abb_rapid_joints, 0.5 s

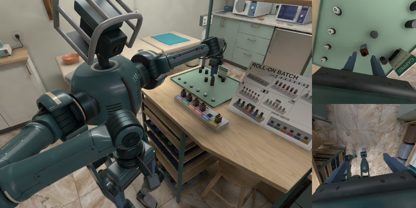R joints 113 53 -91 120 -70 98 -112, 366 -199 232, 0 0 -100, 0 -100 0, 110. L joints 111 49 100 62 65 75 70, 160 758 99, 0 -1 -100, 5 100 -1, 42. Torso joints 439. Base. Camera 580 -348 685, -53 60 -60, 77 64 -4
T_ROB_R: MoveAbsJ [112.7,53.4,-91.2,119.7,-69.7,97.9,-112.4], vmax, fine, tool0;
T_ROB_R: g_MoveTo 110.0;
T_ROB_L: MoveAbsJ [111.3,49.1,99.6,62.4,64.9,75.0,70.4], vmax, fine, tool0;
T_ROB_L: g_MoveTo 41.9;
Set_torso [439.3];
Set_base [0.0,0.0,0.0];

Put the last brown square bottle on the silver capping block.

T_ROB_R: MoveAbsJ [112.6,53.4,-91.3,119.8,-69.8,97.8,-112.4], vmax, fine, tool0;
T_ROB_L: MoveAbsJ [115.9,50.7,104.5,62.4,57.4,69.2,19.6], vmax, fine, tool0;
Set_torso [440.3];
